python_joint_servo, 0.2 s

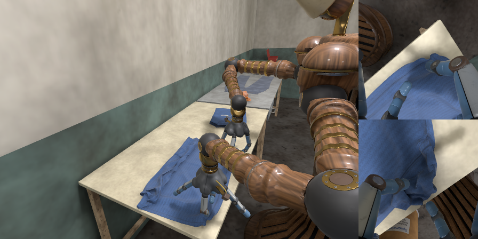R joints 25 93 -111 136 76 -73 -66, 390 -12 868, 0 0 -100, -100 1 0, 56, tips 0 -38 179, 146 0 157, 0 37 179, -146 0 157. L joints 93 88 -111 138 72 -78 -41, 404 424 856, 1 0 -100, -3 100 0, 48, tips 0 34 178, 144 0 160, 0 -34 179, -146 0 157. Torso joints 293. Base. Camera 219 1002 1492, 42 -82 -39, -90 -43 -6
right.servo_j([0.430, 1.628, -1.940, 2.380, 1.328, -1.274, -1.153])
right.gripper.move(0.056)
right.move_thumb(0.000, -0.038, 0.179)
right.move_index(0.146, 0.000, 0.157)
right.move_middle(0.000, 0.037, 0.179)
right.move_ring(-0.146, 0.000, 0.157)
left.servo_j([1.618, 1.535, -1.932, 2.402, 1.265, -1.354, -0.717])
left.gripper.move(0.048)
left.move_thumb(0.000, 0.034, 0.178)
left.move_index(0.144, 0.000, 0.160)
left.move_middle(0.000, -0.034, 0.179)
left.move_ring(-0.146, 0.000, 0.157)
torso.move(0.293)
base.move(0.000, 0.000, 0.000)

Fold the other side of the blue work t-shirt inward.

right.servo_j([0.420, 1.620, -1.943, 2.393, 1.322, -1.280, -1.132])
right.move_middle(0.000, 0.038, 0.179)
right.move_ring(-0.147, 0.000, 0.157)
left.servo_j([1.627, 1.540, -1.944, 2.415, 1.265, -1.351, -0.749])
left.move_index(0.148, 0.000, 0.156)
